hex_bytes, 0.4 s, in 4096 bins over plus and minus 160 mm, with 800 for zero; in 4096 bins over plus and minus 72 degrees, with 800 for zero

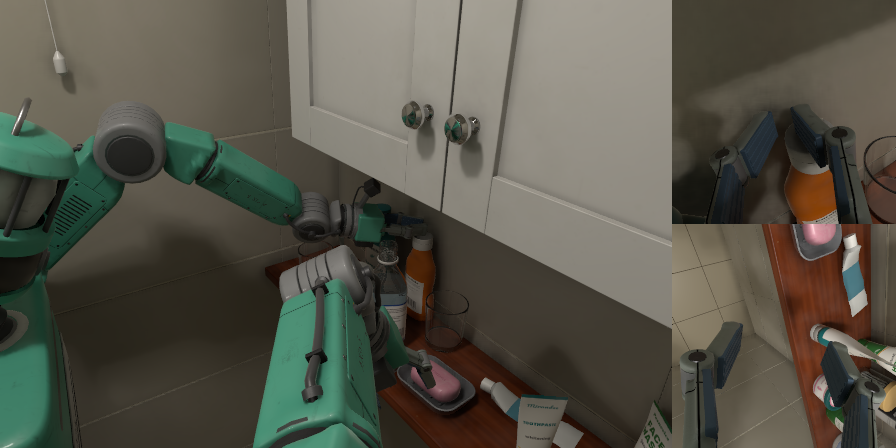R 78 462 477, 40 87 30, 90 -44 7, 62. L 163 437 887, 97 16 16, 16 -1 -99, 15. Camera 1764, 0 44 90, 100 0 0

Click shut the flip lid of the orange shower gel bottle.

80580980F80080080077A9727F9691800800800DE8
